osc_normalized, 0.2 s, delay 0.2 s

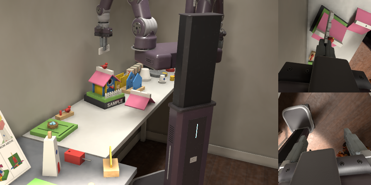R 192 -436 295, 0 -1 -100, 0 -100 1, 94. L 382 268 325, 1 -2 -100, -79 -61 0, 5. Base. Camera -1333 1049 734, 80 -49 -34, -51 -86 4

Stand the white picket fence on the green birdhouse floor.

[0.000, 0.000, 0.000, 0.000, 0.000, 0.000, -1.00, -0.207, 0.206, -0.020, 0.000, 0.000, 0.000, 0.99, 0.000, 0.000, 0.000]
